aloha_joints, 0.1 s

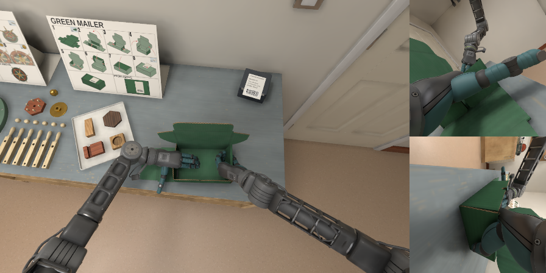R joints 5 42 -57 110 -6 -28 -33, 427 -96 844, 79 -11 -61, 2 99 -16, 18, tips 13 33 125, 21 69 125, 4 63 125, -12 63 122. L joints 7 22 -26 76 93 -69 -101, 402 82 805, 1 -47 -88, 7 88 -47, 89, tips 122 -2 32, 17 -106 124, 5 -107 125, -12 -102 121. Torso joints 639. Base. Head 0 69. Camera 217 0 1618, 36 0 -93, 0 -100 0
[0.119, 0.385, -0.456, 1.327, 1.621, -1.202, -1.764, 0.93, 0.122, -0.002, 0.032, 0.017, -0.106, 0.124, 0.005, -0.107, 0.125, -0.012, -0.102, 0.121, 0.092, 0.738, -0.989, 1.916, -0.098, -0.480, -0.568, 0.18, 0.013, 0.033, 0.125, 0.021, 0.069, 0.125, 0.004, 0.063, 0.125, -0.012, 0.063, 0.122, 0.639, 0.000, 0.000, 0.000, -0.001, 1.200]

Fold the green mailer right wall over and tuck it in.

[0.125, 0.370, -0.466, 1.274, 1.620, -1.211, -1.770, 0.77, 0.122, -0.001, 0.031, 0.017, -0.102, 0.125, 0.006, -0.102, 0.126, -0.013, -0.102, 0.121, 0.028, 0.725, -0.942, 1.912, -0.205, -0.434, -0.554, 0.00, 0.016, 0.047, 0.121, 0.021, 0.066, 0.124, 0.004, 0.061, 0.124, -0.012, 0.063, 0.122, 0.637, 0.000, 0.000, 0.000, 0.002, 1.199]
